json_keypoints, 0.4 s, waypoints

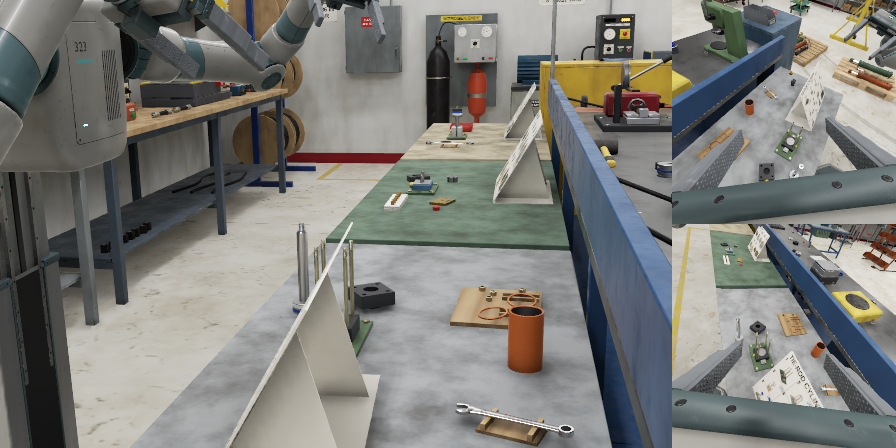R 440 -257 522, 42 70 -58, 88 -46 9, 128. L 521 320 570, 28 -75 -60, -82 -51 26, 128. Base. Camera 809 -1352 561, -19 95 -23, 98 19 -3
{"right": {"points": [389.4, -340.8, 591.9, 374.2, -223.2, 515.6, 505.1, -291.0, 528.6]}, "left": {"points": [488.2, 409.9, 641.9, 460.8, 282.0, 589.2, 581.7, 357.9, 550.2]}, "base": [0.0, 0.0, 0.000]}

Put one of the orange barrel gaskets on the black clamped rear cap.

{"right": {"points": [398.7, -335.3, 590.6, 382.8, -217.9, 514.1, 513.9, -285.6, 526.3]}, "left": {"points": [497.8, 415.6, 637.0, 469.9, 287.5, 585.1, 590.6, 363.0, 544.8]}, "base": [82.2, 41.7, 0.000]}
